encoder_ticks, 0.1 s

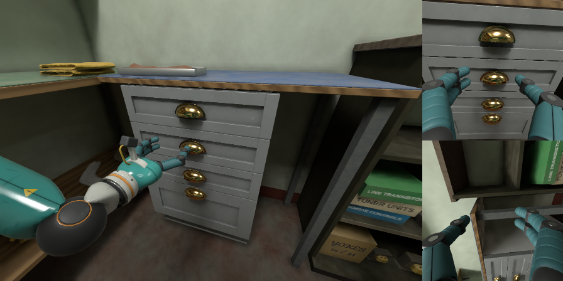R joints 2 9 18 130 46 -20 151, 465 -336 745, 100 4 -7, -7 0 -100, 80, tips 0 -49 145, 12 47 147, -12 48 147. L joints 46 63 -77 118 -64 -80 -153, 475 237 665, 100 -3 -4, -3 -100 -1, 79, tips 0 49 146, 12 -47 147, -12 -48 147. Torso joints 327. Base. Head 17 29. Camera 175 27 875, 84 26 -48, 29 -96 0
2069,2146,2248,3529,2572,1824,3763,80,0,-49,145,12,47,147,-12,48,147,2575,2764,1173,3391,1317,1135,307,79,0,49,146,12,-47,147,-12,-48,147,327,0,0,2048,2243,2373

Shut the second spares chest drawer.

2068,2146,2247,3528,2573,1825,3763,80,0,-49,145,12,48,147,-12,48,146,2549,2786,1165,3425,1295,1120,308,80,0,50,145,12,-48,147,-12,-48,147,328,0,0,2048,2243,2373
